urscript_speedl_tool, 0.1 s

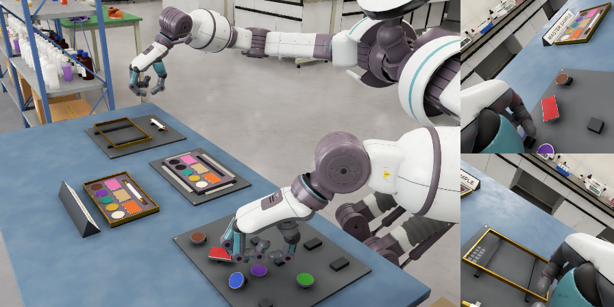R -270 451 1322, -1 100 -1, -88 -2 -48, 4, tips 24 41 133, 27 75 135, 8 54 93. L 53 526 597, -1 100 0, 100 1 3, 16, tips 25 -33 133, 26 -85 135, 8 -54 93. Camera 554, 0 45 89, 100 0 0

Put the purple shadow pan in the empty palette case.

speedl(in_tool([0.000, 0.000, 0.000, 0.00, 0.00, 0.00]), a=5) # right
rq_move(246) # right
set_thumb([0.000, 0.000, 0.000]) # right
set_index([0.000, 0.000, 0.000]) # right
set_middle([0.000, 0.000, 0.000]) # right
speedl(in_tool([-0.002, 0.002, 0.060, 0.00, 0.00, 0.00]), a=5) # left
rq_move(219) # left
set_thumb([0.000, 0.000, 0.000]) # left
set_index([0.000, 0.000, 0.000]) # left
set_middle([0.000, 0.000, 0.000]) # left
